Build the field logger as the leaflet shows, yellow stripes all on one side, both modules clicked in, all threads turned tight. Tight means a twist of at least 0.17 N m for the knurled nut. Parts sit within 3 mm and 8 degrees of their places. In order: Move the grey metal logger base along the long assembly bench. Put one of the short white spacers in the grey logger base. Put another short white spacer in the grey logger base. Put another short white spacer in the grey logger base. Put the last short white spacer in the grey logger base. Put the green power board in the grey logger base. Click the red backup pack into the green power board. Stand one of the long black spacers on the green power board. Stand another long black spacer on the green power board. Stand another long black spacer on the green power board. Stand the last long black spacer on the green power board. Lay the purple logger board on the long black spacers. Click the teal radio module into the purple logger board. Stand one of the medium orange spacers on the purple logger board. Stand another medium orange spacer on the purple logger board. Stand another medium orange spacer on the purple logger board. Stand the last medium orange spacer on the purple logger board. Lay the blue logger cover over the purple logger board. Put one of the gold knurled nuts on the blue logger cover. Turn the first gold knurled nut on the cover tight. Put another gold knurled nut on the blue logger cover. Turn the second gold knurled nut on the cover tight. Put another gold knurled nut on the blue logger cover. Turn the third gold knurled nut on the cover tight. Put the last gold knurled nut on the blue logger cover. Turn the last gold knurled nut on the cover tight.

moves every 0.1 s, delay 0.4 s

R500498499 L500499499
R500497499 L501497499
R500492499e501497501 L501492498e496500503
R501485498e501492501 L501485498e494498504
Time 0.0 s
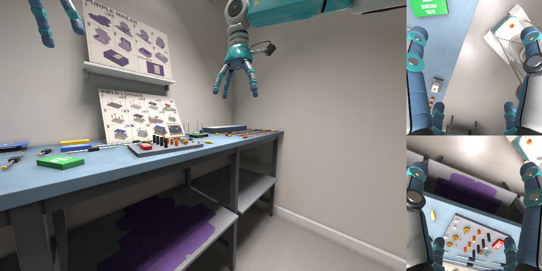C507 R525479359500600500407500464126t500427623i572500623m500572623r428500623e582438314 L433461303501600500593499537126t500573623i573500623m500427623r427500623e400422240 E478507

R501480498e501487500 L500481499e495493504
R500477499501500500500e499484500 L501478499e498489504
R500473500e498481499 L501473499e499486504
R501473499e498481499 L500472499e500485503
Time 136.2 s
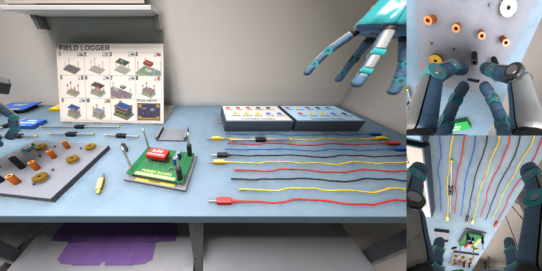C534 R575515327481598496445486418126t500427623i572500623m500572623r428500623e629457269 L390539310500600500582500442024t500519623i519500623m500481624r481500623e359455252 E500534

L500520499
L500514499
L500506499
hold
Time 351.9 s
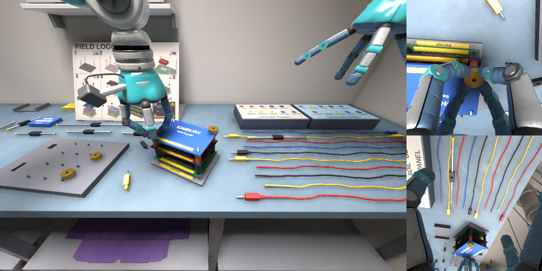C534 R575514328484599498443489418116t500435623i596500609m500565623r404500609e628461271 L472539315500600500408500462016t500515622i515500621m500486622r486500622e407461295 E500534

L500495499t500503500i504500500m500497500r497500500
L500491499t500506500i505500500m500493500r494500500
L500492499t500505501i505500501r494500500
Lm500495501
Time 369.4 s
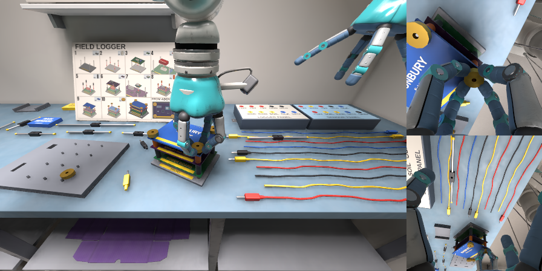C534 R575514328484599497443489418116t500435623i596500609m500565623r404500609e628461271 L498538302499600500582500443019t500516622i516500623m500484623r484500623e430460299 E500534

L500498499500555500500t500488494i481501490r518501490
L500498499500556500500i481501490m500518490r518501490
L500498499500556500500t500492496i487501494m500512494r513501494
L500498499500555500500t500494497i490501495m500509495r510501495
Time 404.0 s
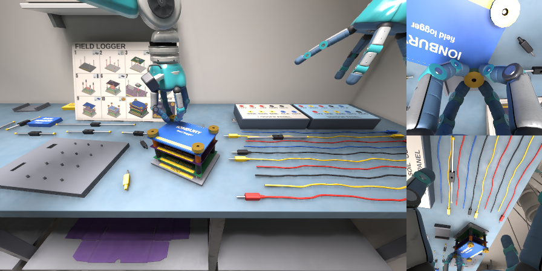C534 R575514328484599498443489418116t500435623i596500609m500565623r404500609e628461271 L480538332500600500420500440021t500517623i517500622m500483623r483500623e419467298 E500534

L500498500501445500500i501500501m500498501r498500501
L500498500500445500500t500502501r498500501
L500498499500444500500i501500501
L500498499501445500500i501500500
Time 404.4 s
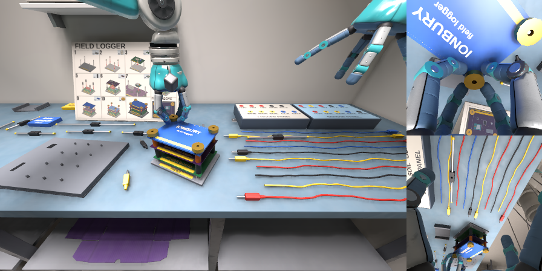C534 R575514328484599497443489418116t500435623i596500609m500565623r404500609e628461271 L481538332500600500462500408027t500520622i521500622m500480622r480500622e419467298 E500534

L500498499501445500500i501500500e501495500
L500498499501445500500
L500498499501444500500
L500499499500444500500
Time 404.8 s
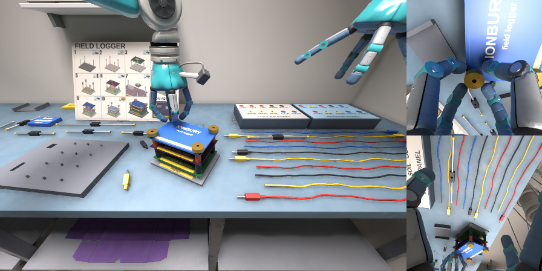C534 R575514328484599497443489418116t500435623i596500609m500565623r404500609e628461271 L481538332500600500544500410031t500523623i522500623m500478623r478500623e419466298 E500534

L500498499501445499500
L500498499501445500500
L500498499500444500500
L500499499500444500500e503495500
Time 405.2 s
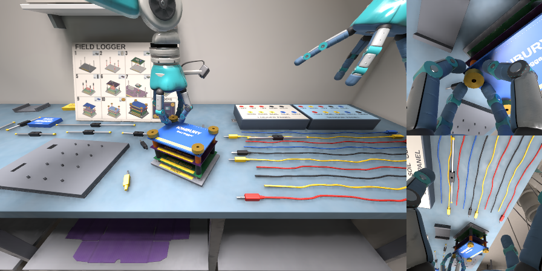C534 R575515328484599497443489418116t500435623i596500609m500565623r404500609e628461271 L481538332500600500596500472031t500523623i523500623m500478623r478500623e420465298 E500534

L500499499501445500500
L500498499501445500500
L499498499501445500500
L500498499501445500500
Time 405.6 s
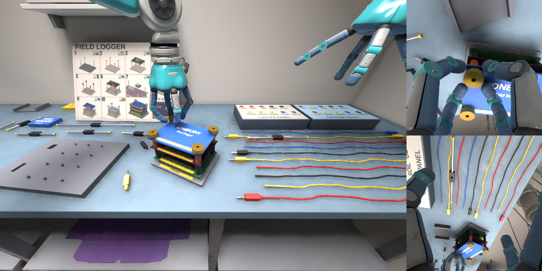C534 R575514328484599497443489418116t500435623i596500609m500565623r404500609e628461271 L481538332500600499584500554031t500523623i523500623m500478623r478500623e420464298 E500534

L500498499500444500500
L500499499500444500500e504494500
L500499499501445500500
L500498499501445500500
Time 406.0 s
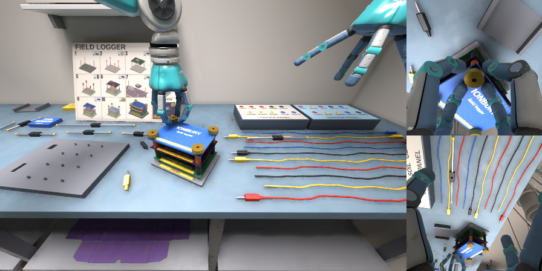C534 R575515328484599497443489418116t500435623i596500609m500565623r404500609e628461271 L480538332500600500517500599031t500523623i523500623m500478623r478500623e421462298 E500534

L500498499500444500500
L500498499500444500500
L500498499501445500500t500495500i492500500m500507500r504500500
L500498499501445500500i490500500m500509500
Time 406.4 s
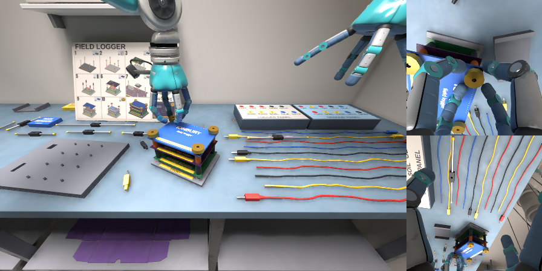C534 R575514328484599497443489418116t500435623i596500609m500565623r404500609e628461271 L481538332500600500437500578031t500523623i523500623m500478623r478500623e422459298 E500534

L500498499501458500500t500495500i495500500m500504500r505500500
L500498499500480500500t500495500i494500500m500505500r505500500
Lt500495500i500500499m500499500r505500500
L499499500500499500500t500497498i494500497m500506497r504500498
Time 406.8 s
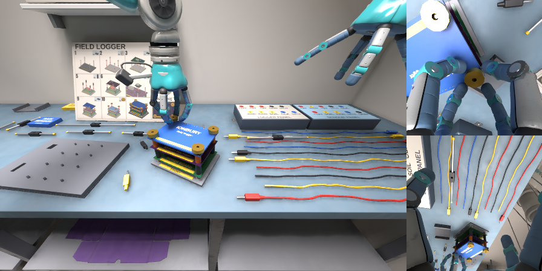C534 R575514328484599497443489418116t500435623i596500609m500565623r404500609e628461271 L481538332500600500400500505027t500521623i520500623m500480623r479500623e423457298 E500534

Lt500492496i486500493m500514493r512500494
L500499499t500488492i479500488m500521488r518500489
L500499499500513500500t500487493i479500488m500521488r518500489
L500498499500535500500i480500489m500520489r518500490
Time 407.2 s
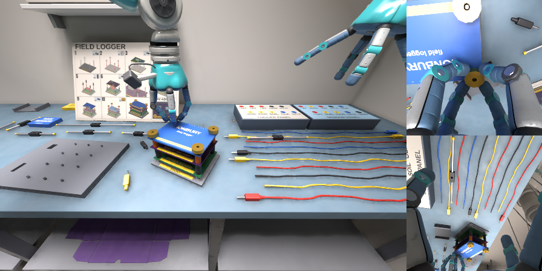C534 R575514328484599497443489418116t500435623i596500609m500565623r404500609e628461271 L481538332500600500403499477021t500517624i517500624m500482624r482500624e424456298 E500534

L500498499500550500500
L500498500500555500500
L500498499499555500500
L500498499499555500500
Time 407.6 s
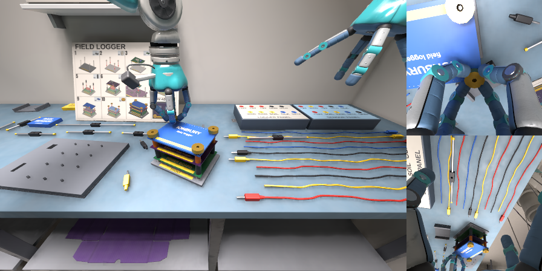C534 R575514328484599497443489418116t500435623i596500609m500565623r404500609e628461271 L481538332500600500400500492018t500516622i515500623m500484623r484500622e423456298 E500534

L500498499500556500500
L500498499500556500500
L501498499500555500500
L501498499500556500500
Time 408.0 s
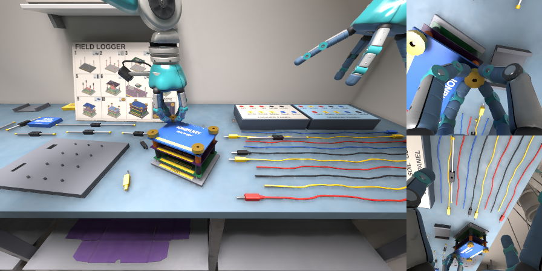C534 R575514328484599497443489418116t500435623i596500609m500565623r404500609e628461271 L480538332500600500426500567018t500516622i515500623m500484623r484500622e422459298 E500534

L501498499499556500500
L501498499499555500500
L501498499500555500500e498500499
L501498499500556500500
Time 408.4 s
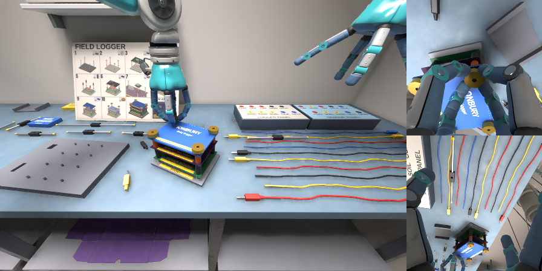C534 R575514328484599497443489418116t500435623i596500609m500565623r404500609e628461271 L480538332500600500501500600018t500516622i515500623m500484623r484500622e421461298 E500534

L501498499500556500500
L500498498499556500500
L500498498499556500500
L500498498500555500500
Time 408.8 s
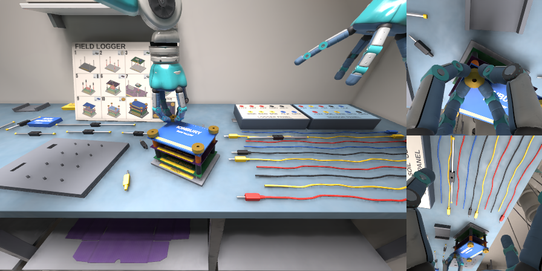C534 R575514328484599497443489418116t500435623i596500609m500565623r404500609e628461271 L481538332500600500575500566018t500516622i515500623m500484623r484500622e421462298 E500534

L500498498500555500500
L500498499499555500500i480499489m501520489r517499491
L500498499499556500500i480499489m501520489r517499491
L500498498500556500500i480499489m501520489r517499491
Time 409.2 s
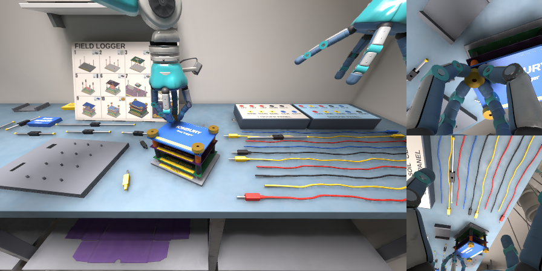C534 R575514328484599497443489418116t500435623i596500609m500565623r404500609e628461270 L480538332500600500599500487018t500516622i515500623m500484623r484500622e420464298 E500534

L500498498500556500500i481499489m501520489r517499491
L500498499500556500500i481499489m501520489r517498491
L500498499500555500500i481498489m501520489r517498491
L500498499500555501500i481498489m501520489r518498490
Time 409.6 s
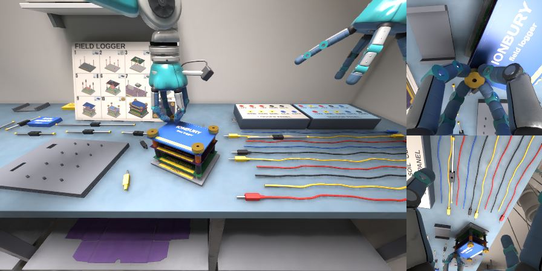C534 R575514328484599497443489418116t500435623i596500609m500565623r404500609e628461271 L481538332500600500556500417018t500516622i515500623m500484623r484500622e419465298 E500534

L500498499500555501500t500494497i490499495m501510495r509499496e501498500
L500498499499556500500t500501500i499500500m500501500r501500500
L500498499499543500500t500501500i501500500m500499500r499500500
L500498499500520500500t500502500i503500500m500497500r497500500
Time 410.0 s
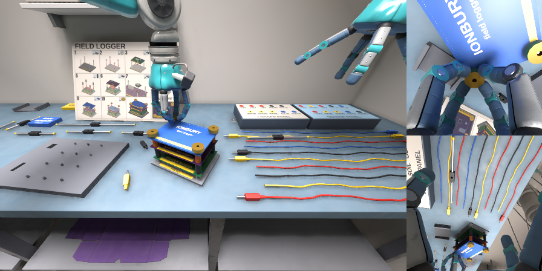C534 R575514328484599497443489418116t500435623i596500609m500565623r404500609e628461271 L481538332500600500476500403018t500516622i515500623m500484623r484500622e419467298 E500534

L500499499501492500500t500503500i503500500m500496500r496500500
L500499499501466500500t500503500i503500500
L500498499500450500500m500497500r498500500
L500498499500445500500t500502500i503500500m500498500r499500500
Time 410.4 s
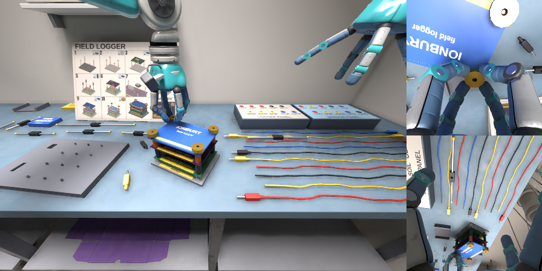C534 R575514328484599497443489418116t500435623i596500609m500565623r404500609e628461271 L481538332500600500419500441021t500518623i517500623m500483623r482500623e419467298 E500534

L500499499500445500500i503500500m500498500r499500500
L500499499501445500500
L500499499501444500500t500501500r499500500e501496500
L500498499500444500500i501500500
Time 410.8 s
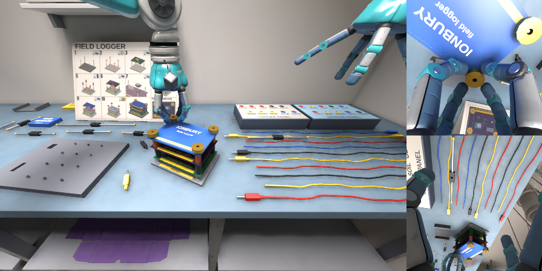C534 R575514328484599497443489418116t500435623i596500609m500565623r404500609e628461271 L481538332500600500461500408028t500521623i520500623m500479623r479500623e419467298 E500534

L500498499500445500500
L500499499501445500500
L500499499501445500500
L499498499501445500500
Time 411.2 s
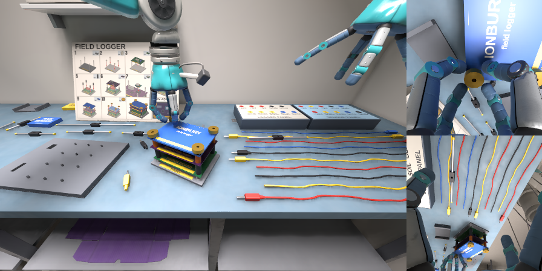C534 R575514328484599498443489418116t500435623i596500609m500565623r404500609e628461271 L481538332500600500543500410031t500522623i522500623m500478623r478500623e419466298 E500534

L500498499501444500500e501495500
L500498499501444500500
L500498499501444500500
L500499499500445499500
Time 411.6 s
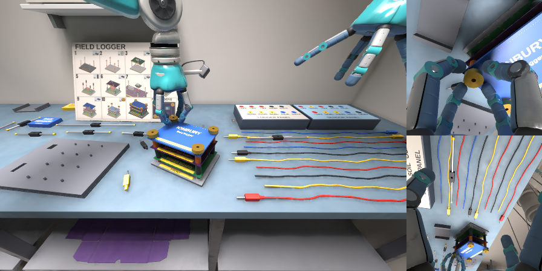C534 R575515328484599497443489418116t500435623i596500609m500565623r404500609e628461271 L481538332500600500596500471031t500522623i522500623m500478623r478500623e420465298 E500534

L500499500500445499500e502496500
L499499499501444500500
L500498499501445500500
L500498499500445500500
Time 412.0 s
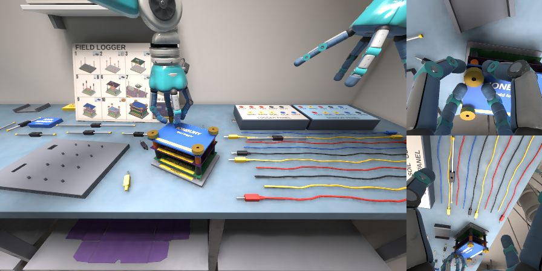C534 R575515328484599497443489418116t500435623i596500609m500565623r404500609e628461271 L481538332500600500585500553031t500522623i522500623m500478623r478500623e420464298 E500534

L500499499500444500500
L500499499501444500500
L500498499501445500500e503494500
L500498499500445500500
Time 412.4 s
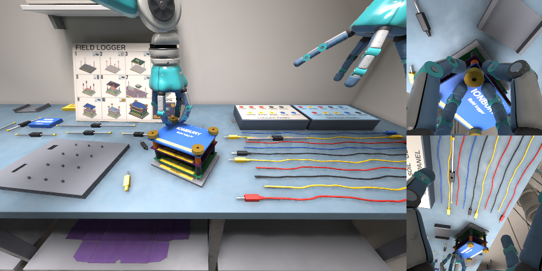C534 R575515328484599497443489418116t500435623i596500609m500565623r404500609e628461271 L480538332500600500517500599031t500522623i522500623m500478623r478500623e420462298 E500534

L500498499500445500500
L500499499500444500500
L500499499501445500500t500492500i495500500m500505500r508500500
L500498499501445500500t500490500r510500500e504491499
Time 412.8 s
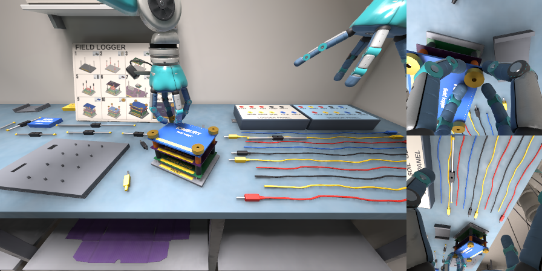C534 R575515328484599497443489418116t500435623i596500609m500565623r404500609e628461271 L481538332500600500438500578031t500522623i522500623m500478623r478500623e421460298 E500534

L500498499500457500500t500496500i495500500m500505500r505500500
L500498499500479500500i494500500m500505500r501500500
Lt500496498i496500498m500504498r505500498
Lt500490496i490500495m500510495r512500494
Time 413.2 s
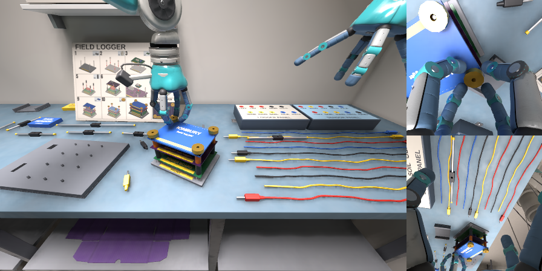C534 R575515328484599497443489418116t500435623i596500609m500565623r404500609e628461271 L481538332500600500400500506026t500519623i521500623m500479623r480500623e423458298 E500534

L500499499t500487495i487500493m500514493r517500492
L500499499500513500500
L501498499500535500500
L501498499500550500500t500490495
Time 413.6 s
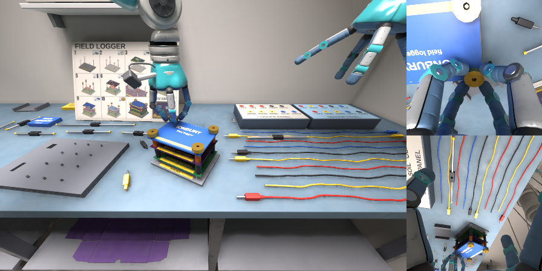C534 R575514328484599497443489418116t500435623i596500609m500565623r404500609e628461271 L481537332500600500403500477022t500517623i518500624m500482624r482500624e424455298 E500534

L500498499499555500500
L500498498499556500500t500488494i486500493m500515493r517500492
L500499498500556500500t500490495i488501494m499513494r515501493
L500499498500555500500t500489494i487501493m499514493r516501492
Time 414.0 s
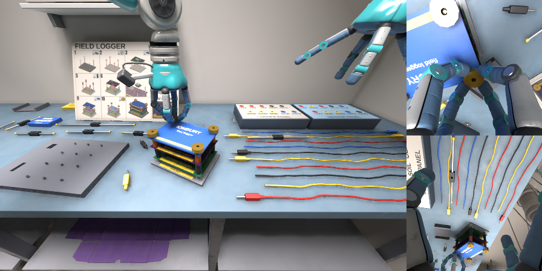C534 R575514328484599497443489418116t500435623i596500609m500565623r404500609e628461271 L481538332500600500401500511019t500516623i517500623m500483623r484500623e423456298 E500534

L500498498500555500500t500488494i485501493m499516492r518501491
L500498498499556500500t500486492i483501491m499517490r520501489
L500498498499556500500i482501490m499518490r520501488
L500498499500555500500i482501490m499518490r520501488
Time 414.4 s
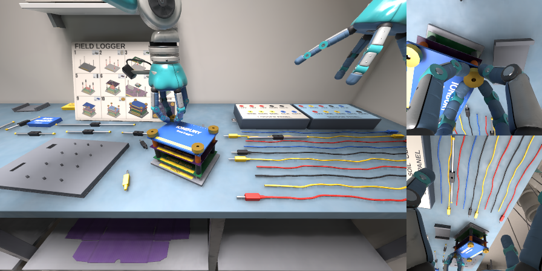C534 R575514328484599497443489418116t500435623i596500609m500565623r404500609e628461271 L481538332500600500442500582019t500516623i517500623m500483623r484500623e422459298 E500534

L500498499500555500500i482501491m499518491r520501489
L500498499500556500500t500488494i485501492m499515492r517501491
L500498499500556500500t500490495i488501494m499512494r514501493
L499498499500556500500i488501494m499513494r514501493
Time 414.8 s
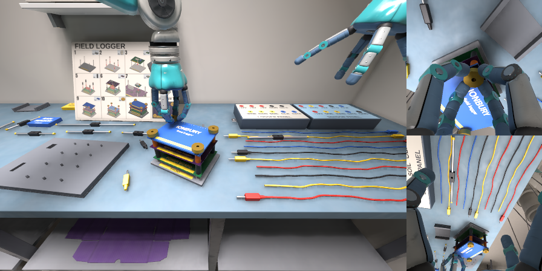C534 R575514328484599497443489418116t500435623i596500609m500565623r404500609e628461271 L481538332500600500523500597018t500515623i516500623m500483623r485500623e421461298 E500534

L499498499500555501500i488501494m499513494r514501493
L500498499500555501500i488501494m499513494r515501493e501500500
L500498499499555500500t500489495i487501494m499514493r516501492
L500499499499555500500t500490495i488501494m499513493r515501492
